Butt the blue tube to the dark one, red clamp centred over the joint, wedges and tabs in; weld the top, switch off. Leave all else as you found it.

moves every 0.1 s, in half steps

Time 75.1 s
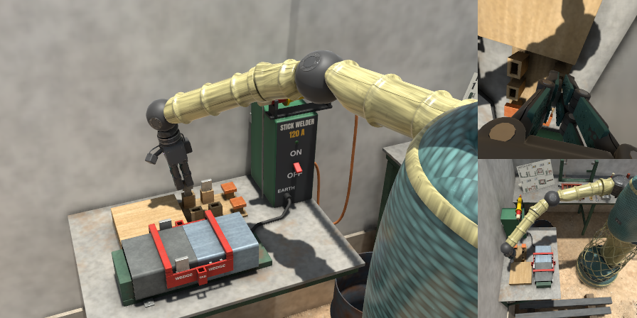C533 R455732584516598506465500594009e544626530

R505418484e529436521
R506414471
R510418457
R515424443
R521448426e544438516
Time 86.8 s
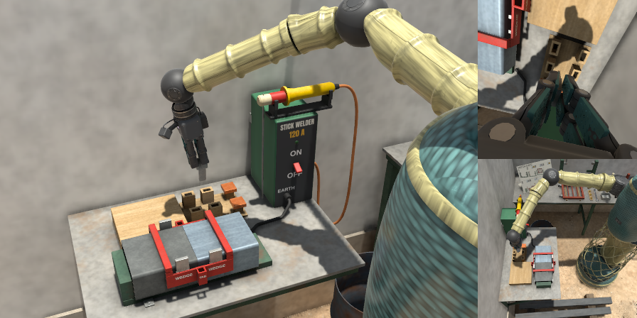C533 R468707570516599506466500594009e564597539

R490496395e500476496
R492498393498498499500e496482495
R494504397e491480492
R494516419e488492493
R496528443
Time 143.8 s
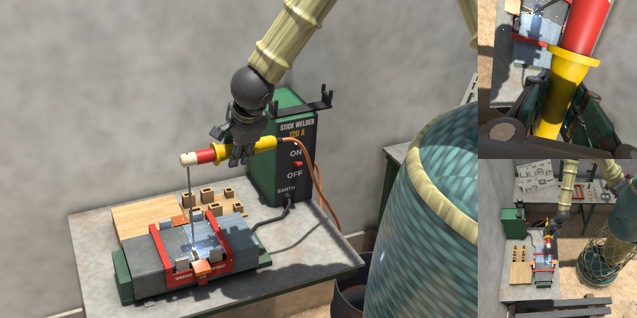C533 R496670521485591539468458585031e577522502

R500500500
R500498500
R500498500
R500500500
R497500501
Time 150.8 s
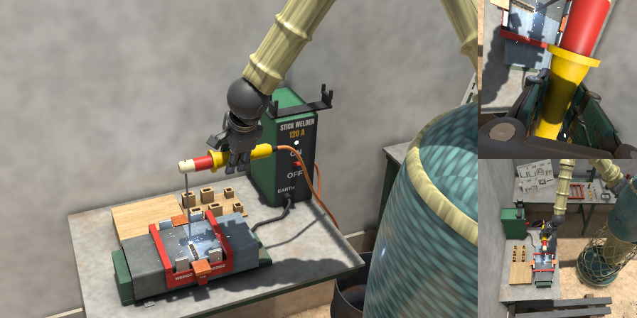C533 R494679528485591539468458585031e571528506

R501496498
hold
hold
hold
hold
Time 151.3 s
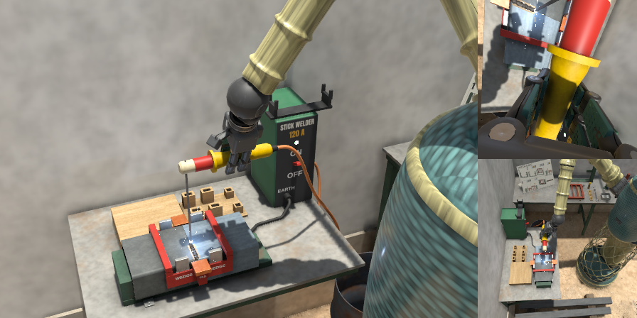C533 R494679528486591540468458585031e571528506

hold
hold
R498498499
R498500499
R498500499
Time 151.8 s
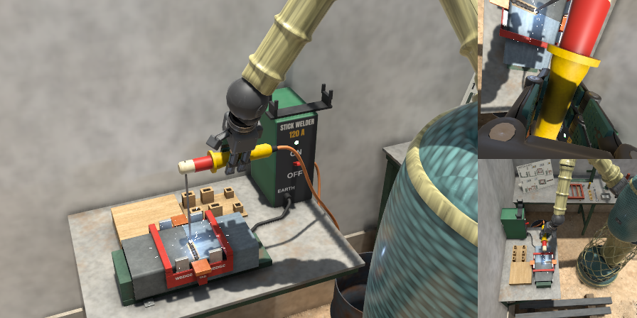C533 R493679528486591539468458585031e570528506

R500500500
R500500500
hold
R497498501
R497498501
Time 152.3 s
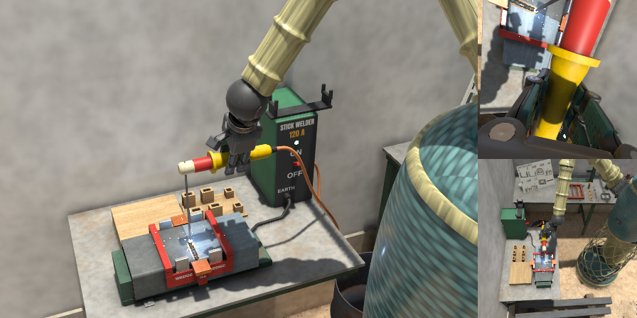C533 R493680529486591539468458585031e570529507

R500500500
R500500500
hold
R498498499
R500498500
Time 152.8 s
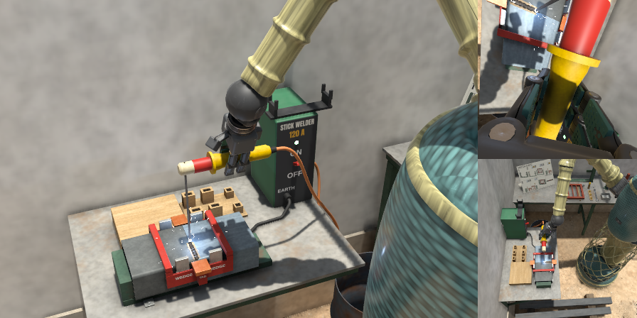C533 R493681529486591539468458585031e570529507

R499500502
hold
R500500500
hold
R498498499
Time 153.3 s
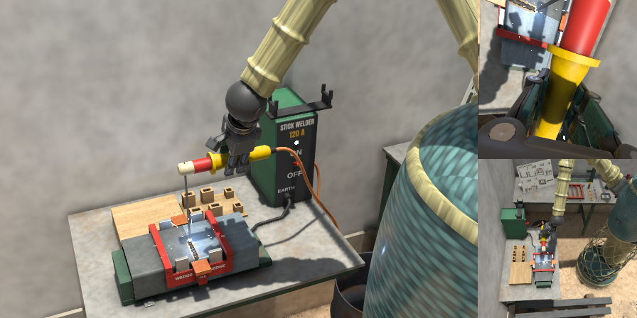C533 R493681530485591540468458585031e569530507

R498498499
R500500500
R500500500
R500500500
R500498500
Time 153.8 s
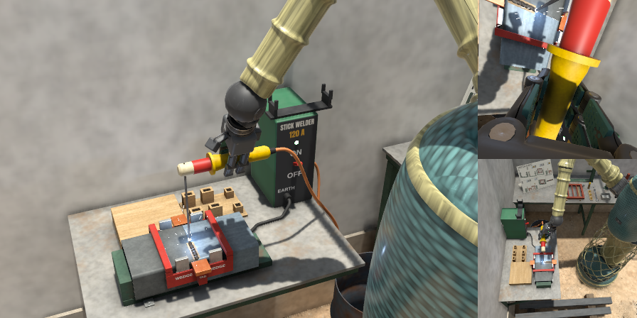C533 R493682530486591539468458585031e569530507

R500498500
R500498500
R500500500
R497500501
hold
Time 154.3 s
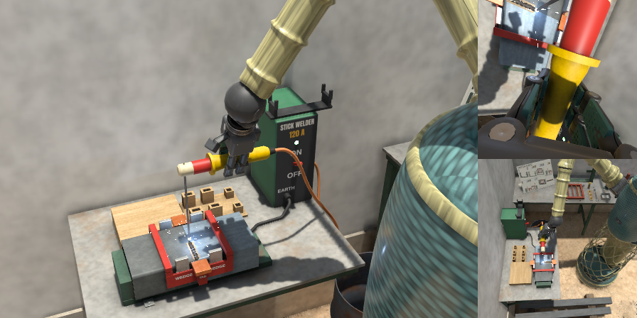C533 R492683531486591539468458585031e568531508

R500498500
R500498500
R500500500
hold
R500498500
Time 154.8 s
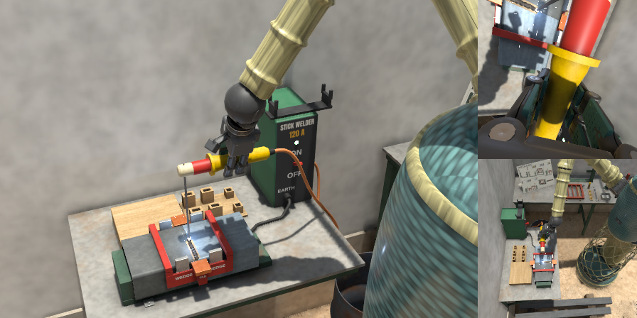C533 R492683531486591539468458585031e568531508

R499498502
hold
R500500500
R498500499
R498498499
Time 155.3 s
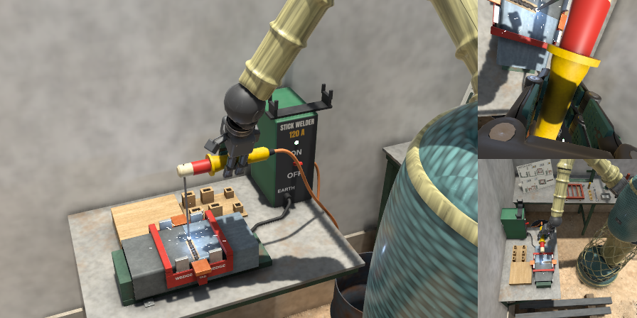C533 R492684532486591539468458585031e568532508

R500498500
R500500500
R499500502
R499500502
R498502499
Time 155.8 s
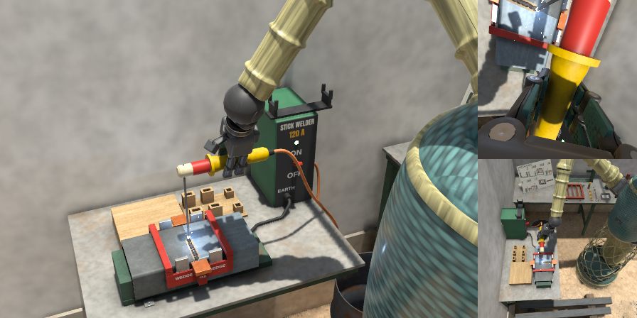C533 R492685532486591539468458585031e567532509

R498502499
R500502500
R500502500
R500502500
R499496497
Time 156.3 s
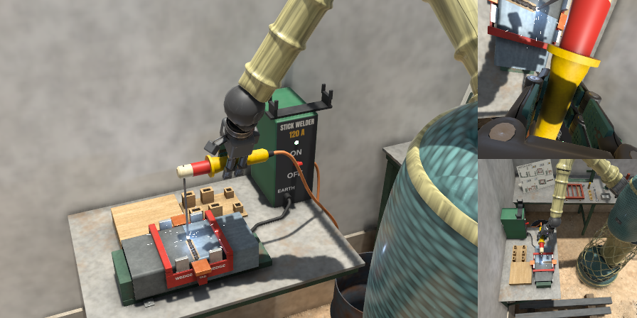C533 R492686533485591539468458585031e567533509

hold
hold
hold
hold
hold
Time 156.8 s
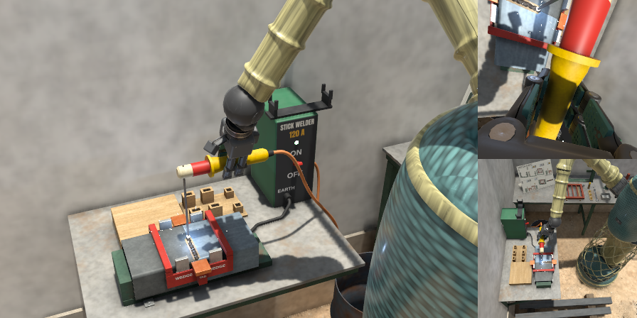C533 R492685533486591540468458585031e567533509

hold
R501498498
R500500500
R500502500
R500500500
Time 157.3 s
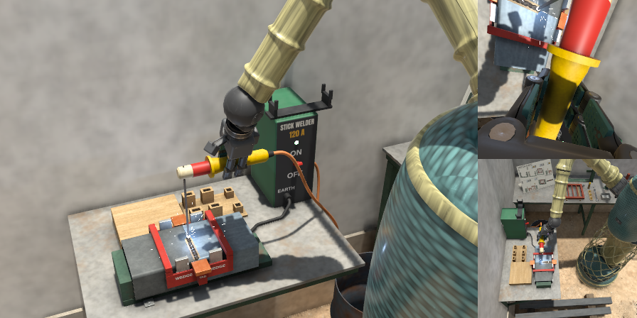C533 R492686533486591539468458585031e566533509

R500498500
R498498499
R498500499
R499500502
hold
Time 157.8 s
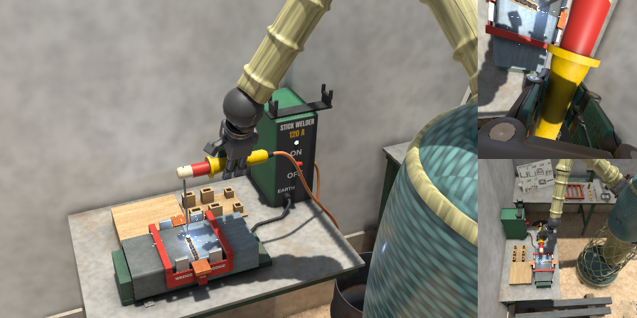C533 R492687534486591540468458585031e566534509

R500498500
hold
R500498500
R497500501
hold
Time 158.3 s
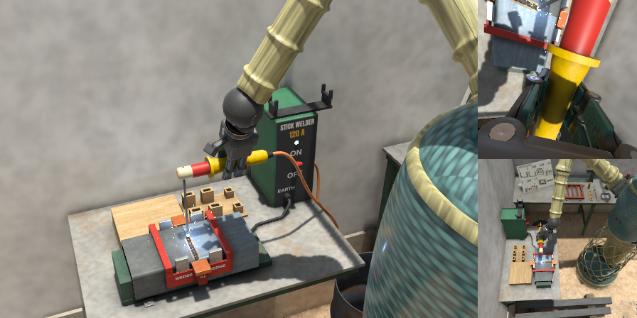C533 R491688534486591539468458585031e566534510

R500498500
R500498500
R500500500
hold
R497500501
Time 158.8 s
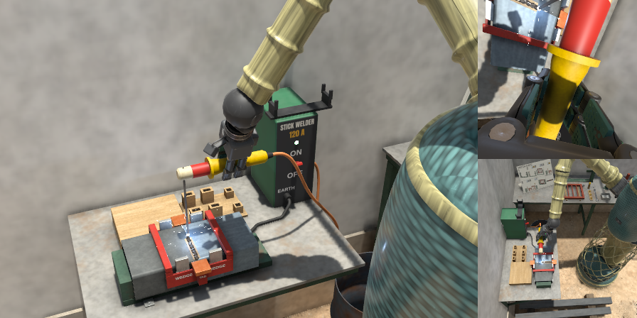C533 R491688535486591540468458585031e565535510

hold
R500498500
R500498500
R500500500
R500500500
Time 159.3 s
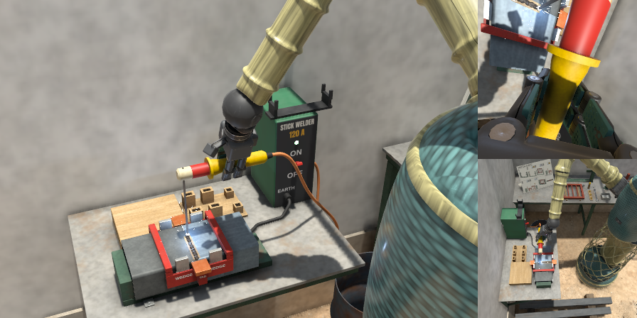C533 R491689535486591540468458585031e565535510

hold
R500498500
R499500502
hold
R498500499
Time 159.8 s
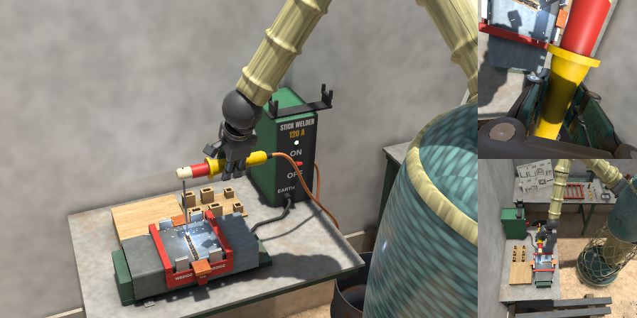C533 R491689536486591540468458585031e565536511

R498498499
R500498500
R500498500
R500500500
hold
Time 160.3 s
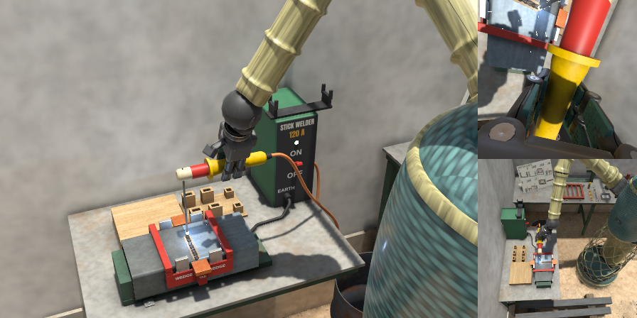C533 R491690536486591540468458585031e564537511

R498500499
hold
R500498500
R499498502
R499500502
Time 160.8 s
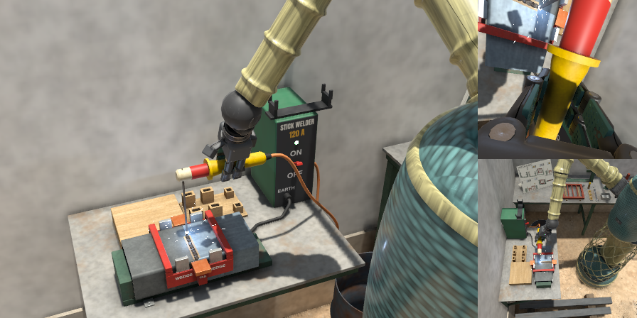C533 R490691537486591539468458585031e564537511

hold
R500498500
R500498500
R500500500
R500502500
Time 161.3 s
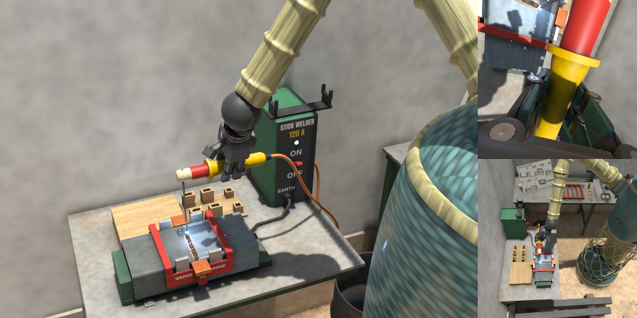C533 R490691537486591540468458585031e564538512

R499502502
R497502501
R498502499
R500502500
R500502500
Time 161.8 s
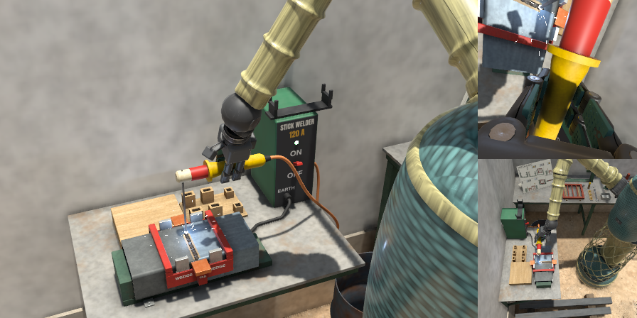C533 R490692538485591539468458585031e563539512

R500504500
R499504502
R499496497500500500500
hold
hold
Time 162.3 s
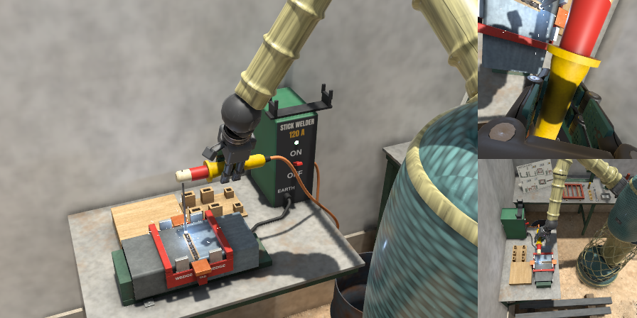C533 R490693538485591539468458585031e563539512

hold
hold
hold
hold
R500498500
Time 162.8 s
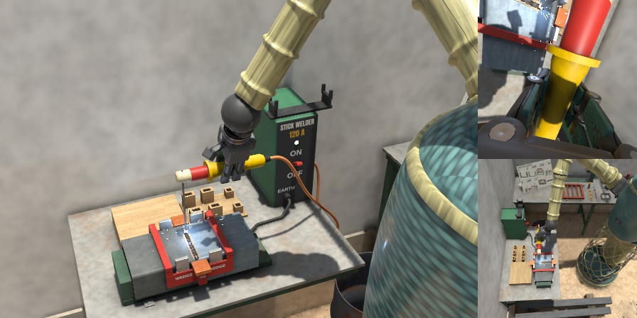C533 R490693538485591539468458585031e563539512

R500500500
R500502500
R499500502
R499500502
hold
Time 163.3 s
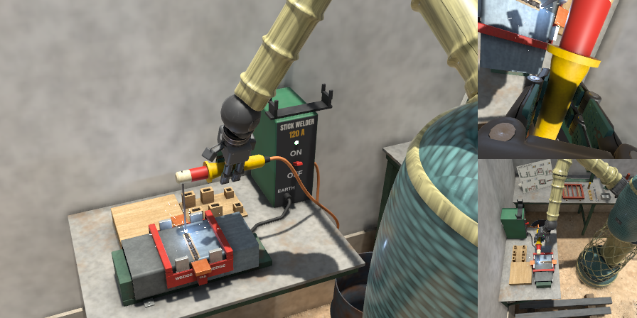C533 R490694538485591539468458585031e562540513

R500498500
R500498500
R500500500
R500500500
hold
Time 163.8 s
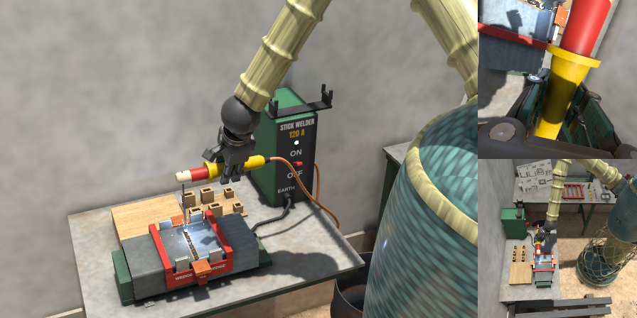C533 R490694539485591539468458585031e562540513

R500498500
R500500500
R499500502
hold
R498498499
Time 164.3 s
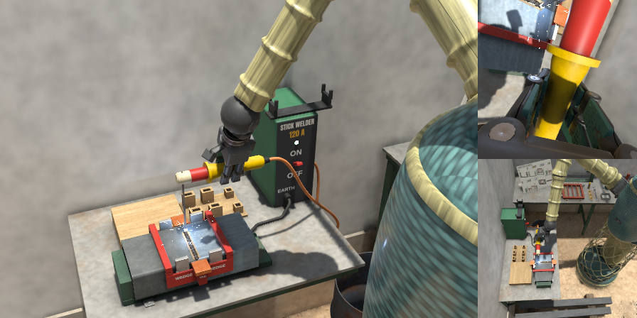C533 R490695540485591539468458585031e562541513

R498500499
hold
R500500500
hold
R499498502
